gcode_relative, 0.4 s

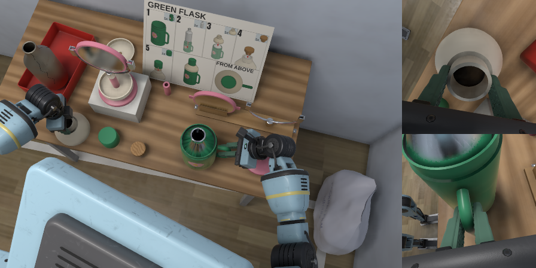R 515 -116 853, -6 72 -69, 100 8 0, 14. L 485 419 815, 0 2 -100, 94 35 0, 55. Base. Camera 205 -124 2024, 28 7 -96, 25 -97 0

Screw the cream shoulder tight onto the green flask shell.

T1 G91 G1 X0.0 Y0.0 Z0.0 A0.0 B0.0 C0.0 S0.5
T2 G91 G1 X0.4 Y0.0 Z31.4 A0.0 B0.0 C0.0 S44.7
